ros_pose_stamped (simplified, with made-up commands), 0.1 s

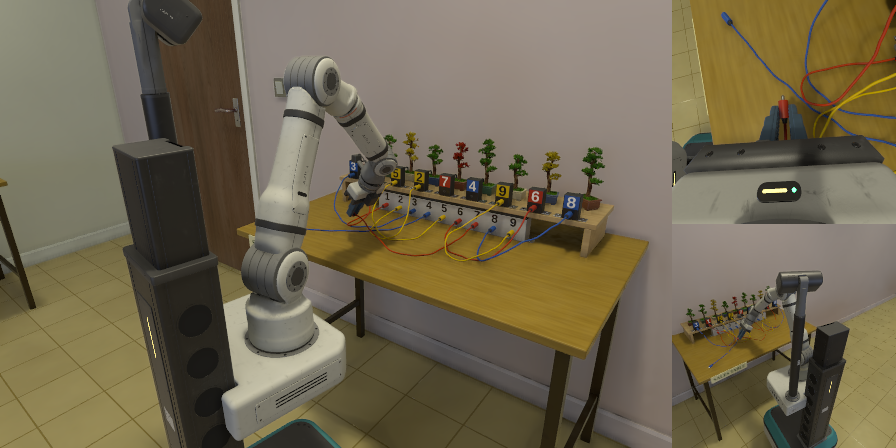R 496 258 91, 0 58 -82, 100 0 0, 13. Base. Camera -370 -766 568, 57 74 -36, 78 -63 -4
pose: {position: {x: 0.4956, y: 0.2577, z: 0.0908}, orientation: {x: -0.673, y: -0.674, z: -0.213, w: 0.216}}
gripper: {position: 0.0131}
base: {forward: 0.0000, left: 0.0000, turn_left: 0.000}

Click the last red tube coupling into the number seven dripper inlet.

pose: {position: {x: 0.5231, y: 0.2403, z: 0.0985}, orientation: {x: -0.729, y: -0.613, z: -0.231, w: 0.197}}
gripper: {position: 0.0000}
base: {forward: 0.0001, left: 0.0000, turn_left: 0.000}
